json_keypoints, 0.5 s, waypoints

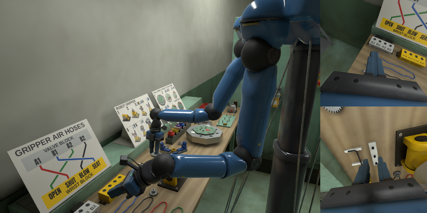R 549 -120 919, 4 17 -98, -97 23 0, 24. L 540 405 1039, 82 5 -57, 5 -100 0, 0. Base. Camera 202 970 1542, 26 -92 -29, -97 -26 -3
{"right": {"points": [544.3, -140.1, 1037.2, 570.1, -124.7, 918.9, 527.0, -114.6, 919.1]}, "left": {"points": [441.5, 400.0, 1107.5, 540.1, 395.4, 1038.6, 539.1, 415.4, 1038.7]}, "base": [0.0, 0.0, 0.000]}

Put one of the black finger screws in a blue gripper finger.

{"right": {"points": [546.1, -126.7, 945.2, 572.9, -111.8, 827.1, 529.7, -102.1, 826.8]}, "left": {"points": [441.0, 399.5, 1108.1, 539.7, 395.0, 1039.3, 538.6, 415.0, 1039.4]}, "base": [-0.3, -0.2, 0.000]}
